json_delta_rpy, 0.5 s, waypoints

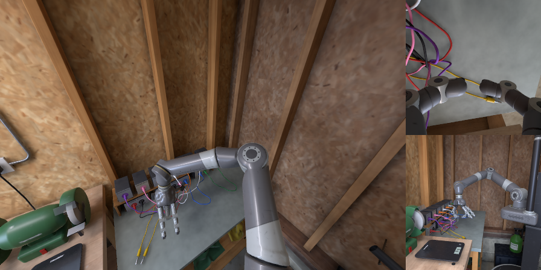R 475 296 121, -13 7 -99, -95 -29 11, 17, tips 0 -21 158, 30 125 157, 0 19 160, -30 120 161. Base. Camera 30 147 846, 86 -9 -49, -11 -99 0

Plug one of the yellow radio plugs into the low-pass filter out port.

{"arm": {"position": {"x": -80.1, "y": 68.5, "z": -47.4}, "rotation": {"roll": -0.3, "pitch": -4.3, "yaw": 32.8}, "thumb": {"thumb_x": 0.0, "thumb_y": -0.5, "thumb_z": -0.4}, "index": {"index_x": 0.0, "index_y": 0.1, "index_z": -0.1}, "middle": {"middle_x": 0.0, "middle_y": 0.4, "middle_z": 0.2}, "ring": {"ring_x": 0.0, "ring_y": 1.8, "ring_z": -2.0}}, "base": {"forward": 0.3, "left": 0.0, "turn_left": 0.0}}
